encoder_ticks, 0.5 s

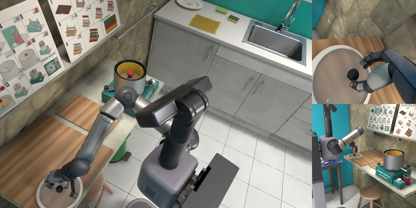R joints 117 -11 67 103 -111 -53 94, 362 240 63, 0 0 -100, 83 56 0, 41, tips 12 12 104, 20 66 106, 5 65 105, -8 34 55. Torso joints 754. Base. Camera -54 388 1020, 31 -60 -74, -79 -60 16
3379,1928,2814,3223,783,1444,3115,41,12,12,104,20,66,106,5,65,105,-8,34,55,754,0,0,2048

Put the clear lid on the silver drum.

3356,1911,2784,3219,743,1457,3149,24,12,21,104,20,55,106,5,57,105,-9,34,56,754,0,0,2048
